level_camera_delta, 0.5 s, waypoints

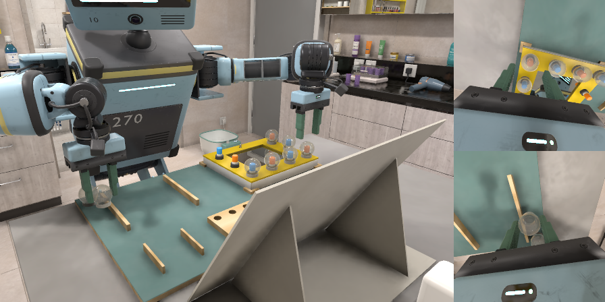R -270 350 643, 0 100 0, -78 0 -63, 42. L 232 303 918, 1 100 0, -80 1 -61, 57. Base. Camera 420, 0 37 93, 100 0 0

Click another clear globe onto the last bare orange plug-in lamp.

R582451557500500499489 L501500500 B499500500
